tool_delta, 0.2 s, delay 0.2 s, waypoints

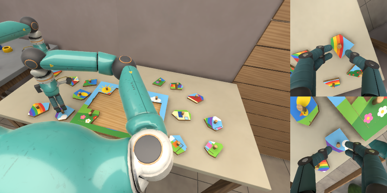R -356 500 428, 0 100 1, 54 0 -84, 31, tips 0 -25 145, 12 23 146, -12 24 146. L -543 500 726, 0 100 0, -66 0 75, 31, tips 0 25 145, 12 -23 147, -12 -23 147. Base. Camera 1325, 4 70 71, 100 -6 0

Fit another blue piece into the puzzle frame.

R494495531500500500488t500506500i500494500m500494500 L500499500500500499501t500501500i500500500m500500500 B500501500
